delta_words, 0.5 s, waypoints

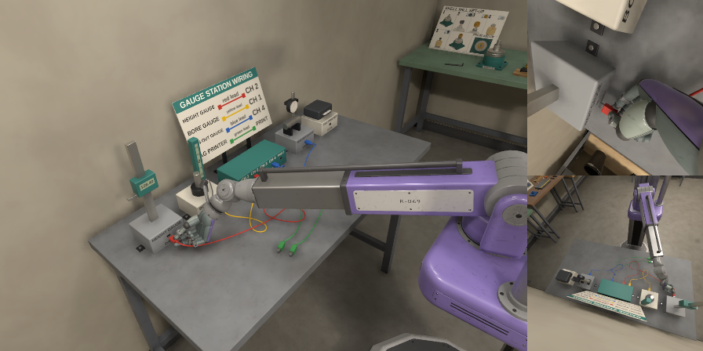R -324 818 824, -87 12 -48, 1 97 23, 1, tips 20 53 116, 20 73 124, 3 65 125, -8 25 75, -19 28 73. Base. Camera 1720, -4 58 81, 100 6 0

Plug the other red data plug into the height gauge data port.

R left 4 down 1 away 4 tipaway 1 cw 1 close 1t501524481i500482497m501490496r500500502l503501499 B500500500
